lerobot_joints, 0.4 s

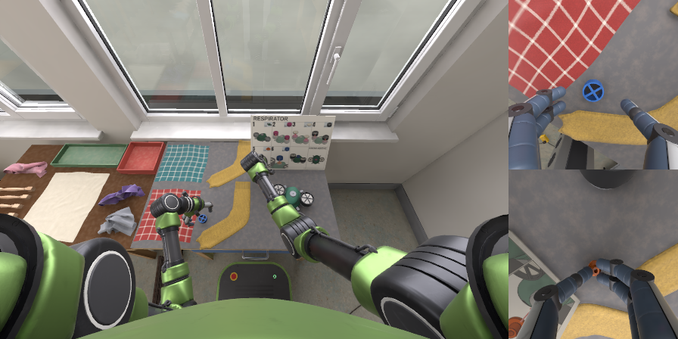R joints -27 21 70 -35 -70 -116, 598 -24 788, 0 0 -100, -86 51 0, 4, tips 0 -9 145, 12 13 146, -12 12 146. L joints 19 -18 119 38 -88 109, 371 248 817, 0 0 -100, 57 -82 0, 79, tips 0 49 145, 12 -47 147, -12 -47 147. Torso joints 641. Base. Head 0 57. Camera 103 1 1633, 54 0 -84, 0 -100 0
{"right_j1.pos": -27.0, "right_j2.pos": 20.7, "right_j3.pos": 70.0, "right_j4.pos": -35.0, "right_j5.pos": -70.3, "right_j6.pos": -116.3, "right_grip.pos": 3, "right_thumb_x.pos": 0.0, "right_thumb_y.pos": -9.2, "right_thumb_z.pos": 144.7, "right_index_x.pos": 11.5, "right_index_y.pos": 12.7, "right_index_z.pos": 145.9, "right_middle_x.pos": -11.5, "right_middle_y.pos": 11.5, "right_middle_z.pos": 146.5, "left_j1.pos": 18.8, "left_j2.pos": -17.9, "left_j3.pos": 118.7, "left_j4.pos": 38.2, "left_j5.pos": -88.5, "left_j6.pos": 109.0, "left_grip.pos": 63, "left_thumb_x.pos": 0.0, "left_thumb_y.pos": 48.7, "left_thumb_z.pos": 145.5, "left_index_x.pos": 11.5, "left_index_y.pos": -47.1, "left_index_z.pos": 146.6, "left_middle_x.pos": -11.5, "left_middle_y.pos": -47.3, "left_middle_z.pos": 146.7, "t1.pos": 641.1, "forward.pos": 0.0, "left.pos": 0.0, "turn_left.pos": 0.0, "pan.pos": 0.1, "tilt.pos": 57.2}

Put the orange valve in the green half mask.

{"right_j1.pos": -27.1, "right_j2.pos": 20.6, "right_j3.pos": 71.9, "right_j4.pos": -35.0, "right_j5.pos": -71.8, "right_j6.pos": -117.8, "right_grip.pos": 1, "right_thumb_x.pos": 0.0, "right_thumb_y.pos": -7.3, "right_thumb_z.pos": 143.7, "right_index_x.pos": 11.5, "right_index_y.pos": 11.7, "right_index_z.pos": 145.5, "right_middle_x.pos": -11.5, "right_middle_y.pos": 9.4, "right_middle_z.pos": 145.8, "left_j1.pos": 18.8, "left_j2.pos": -17.9, "left_j3.pos": 118.7, "left_j4.pos": 38.2, "left_j5.pos": -88.5, "left_j6.pos": 109.0, "left_grip.pos": 63, "left_thumb_x.pos": 0.0, "left_thumb_y.pos": 48.1, "left_thumb_z.pos": 145.5, "left_index_x.pos": 11.5, "left_index_y.pos": -48.2, "left_index_z.pos": 146.5, "left_middle_x.pos": -11.5, "left_middle_y.pos": -47.7, "left_middle_z.pos": 146.7, "t1.pos": 641.0, "forward.pos": 0.2, "left.pos": 0.0, "turn_left.pos": 0.0, "pan.pos": 0.1, "tilt.pos": 57.2}
